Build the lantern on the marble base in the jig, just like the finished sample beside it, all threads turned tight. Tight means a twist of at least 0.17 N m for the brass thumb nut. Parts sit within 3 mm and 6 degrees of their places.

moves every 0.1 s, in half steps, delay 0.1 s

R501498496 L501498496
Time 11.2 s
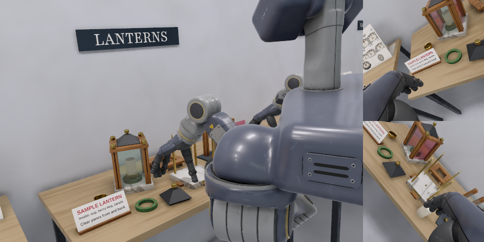C513 R569585516500600500418500557096t515488623i521606624m504606625r487607622l472604602e627595475 L489587453500600500582500443096t515512623i521394624m504394625r487393622l472396602e553590404

hold
R500498498 Li501500500r500511501l500502501
L500500498i502500500m501500500r500542494l502524507
Li502500500m502500500r502563467l506554496
Lr503549448l507560468
Ll504536455
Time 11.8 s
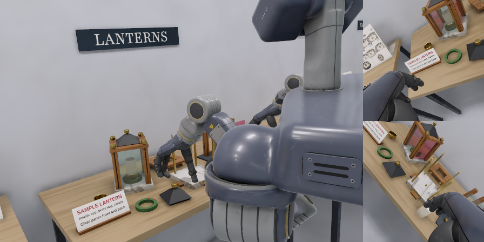C513 R569585516500600500418500557096t515488623i521606624m504606625r487607622l472604602e627595475 L489587453500600500582500443096t515512623i523395624m505394625r489452601l476440605e553590404

Ll501509466
Ll500499488
Lr500499495l501500495
Ll501500496
Ri501500500r500489501l500498501 Ll500499497
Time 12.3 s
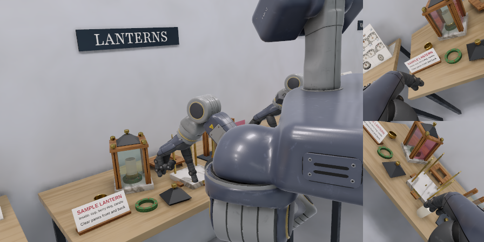C513 R569585516500600500418500557096t515488623i521606624m504606625r487607622l472604602e627595475 L489587453500600500582500443096t515512623i523394624m506394625r490460568l479462562e553590404

Ri502500500m501500500r500458494l502476507
Rm502500500r502437467l506446496
Rm502500500r503451448l507440468
Ri501500500l505464455
Rl501491466
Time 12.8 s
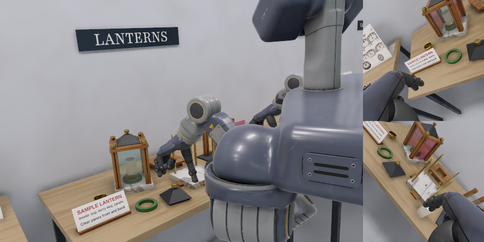C513 R569585516500600500418500557096t515488623i523606624m506606625r490540579l478540585e627595475 L489587453500600500582500443096t515512623i523394624m506394625r490460566l478461560e553590404

Rl500501485
Rr500501495
R501494496l500500497 L501494496
R501486496e500488500 L501486496e500488500
R500474498e500476498 L500474498e500476498
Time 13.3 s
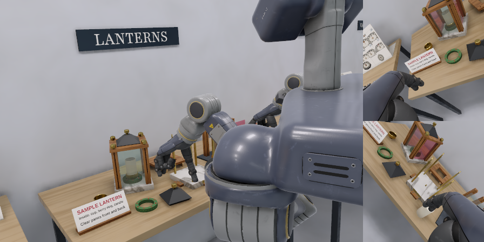C513 R569585516500600500418500557096t515488623i524605624m506606625r490540566l478539560e627595475 L489586453500600500582500443096t515512623i523394624m506394625r490460566l478461560e553589404

R500464498e498466498 L500464498e500464498
R501454496e500458500 L501456496e500456500
R501446496e501450504 L501446496e499450504
R501448496e501452504 L501448496e499452504
R500454498e500458502 L500456498e500458502
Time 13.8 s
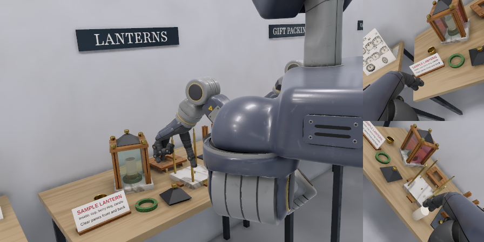C513 R569573516500600500418500557096t515488623i524605624m506606625r490540566l478539559e627584476 L489574453500600500582500443096t515512623i523394624m506394625r490460566l478461560e553579405

R500458498e500460500 L500460498e500460500
R501458496e500460500 L500458498e500460500
R501458496e500460500 L501458496e500460500
R501458496e500460500 L501458496e500460500
R501460496e500462498 L501462496e500462498
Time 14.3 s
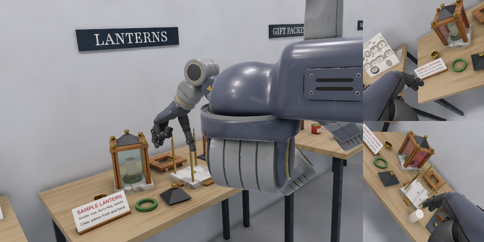C513 R569561516500600500418500557096t515488623i524605624m506606625r490540566l478539559e627573476 L489563453500600500582500443096t515512623i523394624m506394625r490460566l478461560e553567405

R501458496e500460498 L501460496e500460500
R500460498e500462498 L501460496e500460500
R500460498e500462500 L500458498e500460500
R501458496e500462500 L500458498e500460500
R501458496e500460500 L501458496e500460500
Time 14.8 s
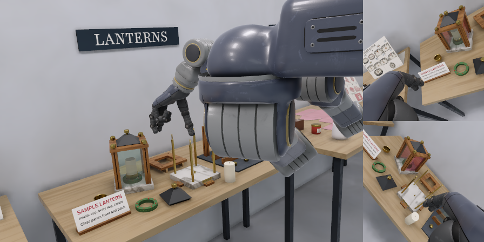C513 R569550517500600500418500557096t515488623i524605624m506606625r490540566l478539559e627562476 L489552453500600500582500443096t515512623i523394624m506394625r490460566l478461560e553556405

R501462496e498464498 L501462496e502462498
R501470496e499470494 L501470496e503468494
R501480496e499480492 L501482496e501480494
Le501492496
hold
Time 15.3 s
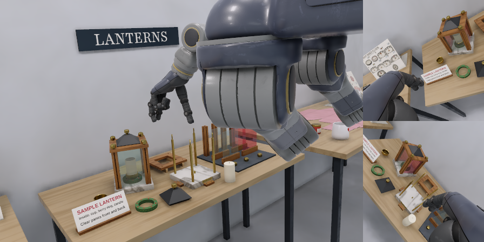C513 R569543516500600500418500557096t515488623i524605624m506606625r490540566l478539559e627553475 L489544453500600500582500443096t515512623i523394624m506394625r490460566l478461560e553547404

hold
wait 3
L500496498502500500500
L497494504504500501500
L493490507506502499500e487500508
L488486511508502499500e480502511
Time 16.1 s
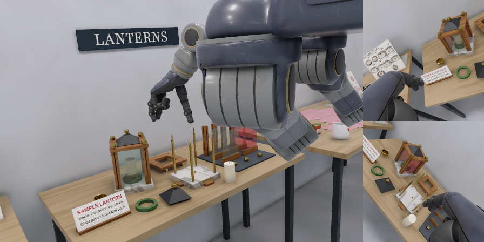C513 R569543516500600500418500557096t515488623i524605624m506606625r490540566l478539559e627552475 L489544453500600501582501443096t515512623i523394624m506394625r490460566l478461560e553547404

L484484516510502499500e476500513
L483480520512504500500e472500514
L481474524514506500500e466500515
L476470525516506500500e459500517
L472468526518506498500e453502516
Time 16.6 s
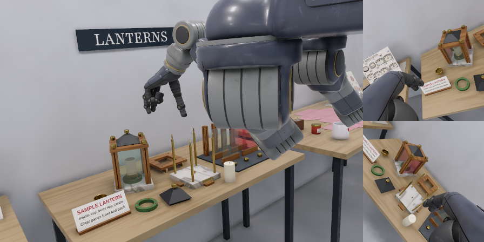C513 R569543516500600500418500557096t515488623i524605624m506606625r490540566l478539559e627552475 L484539460501599511580506440096t515512623i523394624m506394625r490460566l478461560e545547408

L472464528520508499500e447504515
L470462528522510501500e442502514
L466460526522510501500e438504512
L464458523520510501500e432502511
L465456521520512501500e426502506
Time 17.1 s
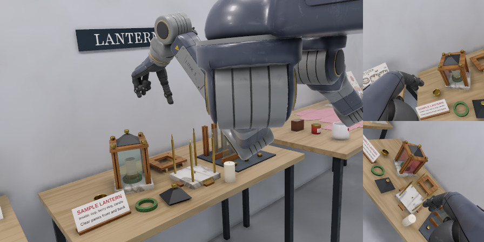C513 R569543516500600500418500557096t515488623i524605624m506606625r490540566l478539559e627553475 L476529469502596529575517436096t515512623i523394624m506394625r490460566l478461560e530547412

L465458519520514501500e421502501
L466460515520516501500e418502495
L464464509518516500500e415506488
L465468503514516500500e411502484
L466474497512518498500e409502475
